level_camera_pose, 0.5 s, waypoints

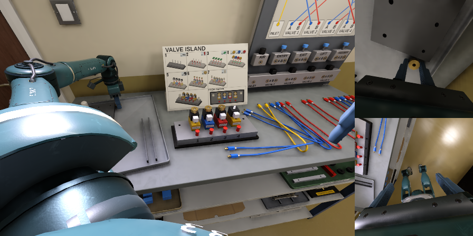R 264 149 101, 0 100 0, 70 0 -72, 110. L -297 433 625, 0 100 1, -41 -1 91, 30. Base. Head 46 40. Camera 1354, 0 64 77, 100 0 0
R566537275500600500570500428110 L426608406500600501459499591030 B500500500 E500500

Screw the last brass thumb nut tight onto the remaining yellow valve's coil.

L426604406500600501457500590001 E499500
